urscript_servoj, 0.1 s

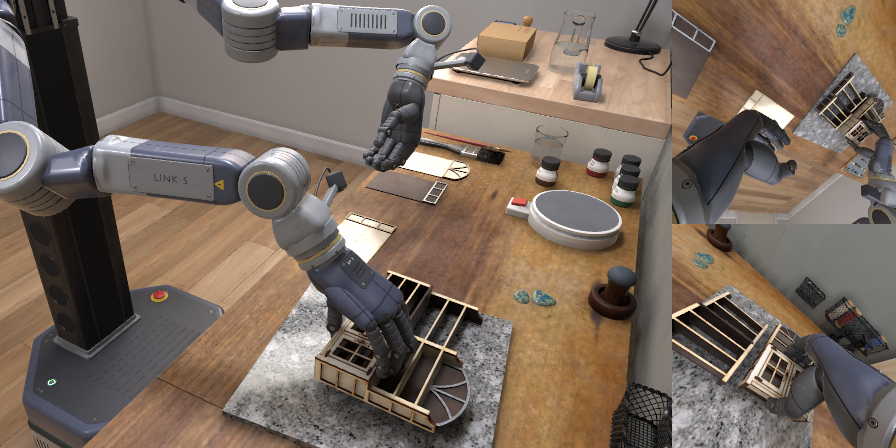R joints 24 62 -58 48 38 -55 16, 720 -222 59, 3 -1 -100, 100 4 3, 60, tips 15 7 124, 21 82 125, 4 82 125, -13 82 122, -28 82 109. L joints -22 80 84 54 -43 -109 53, 603 73 175, -13 -96 -23, -16 -21 96, 25, tips 15 -27 125, 21 -67 126, 4 -67 126, -12 -67 122, -27 -69 109. Torso joints 517. Camera 891 -687 548, -36 76 -54, 89 46 5
servoj([0.4159, 1.0893, -1.0045, 0.8349, 0.6673, -0.9516, 0.2726]) # right
rq_move(95) # right
set_thumb([0.015, 0.007, 0.124]) # right
set_index([0.021, 0.082, 0.125]) # right
set_middle([0.004, 0.082, 0.125]) # right
set_ring([-0.013, 0.082, 0.122]) # right
set_little([-0.028, 0.082, 0.109]) # right
servoj([-0.3891, 1.3978, 1.4623, 0.9401, -0.7473, -1.8991, 0.9166]) # left
rq_move(189) # left
set_thumb([0.015, -0.027, 0.125]) # left
set_index([0.021, -0.067, 0.126]) # left
set_middle([0.004, -0.067, 0.126]) # left
set_ring([-0.012, -0.067, 0.122]) # left
set_little([-0.027, -0.069, 0.109]) # left
set_torso([0.517])

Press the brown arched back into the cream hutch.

servoj([0.4091, 1.0630, -1.0120, 0.8088, 0.6568, -0.9056, 0.2684]) # right
rq_move(134) # right
set_thumb([0.016, 0.050, 0.115]) # right
set_index([0.020, 0.059, 0.121]) # right
set_middle([0.005, 0.068, 0.122]) # right
set_ring([-0.012, 0.074, 0.121]) # right
set_little([-0.028, 0.080, 0.109]) # right
servoj([-0.3892, 1.3964, 1.4629, 0.9403, -0.7466, -1.8983, 0.9153]) # left
rq_move(188) # left
set_little([-0.027, -0.068, 0.110]) # left
set_torso([0.518])
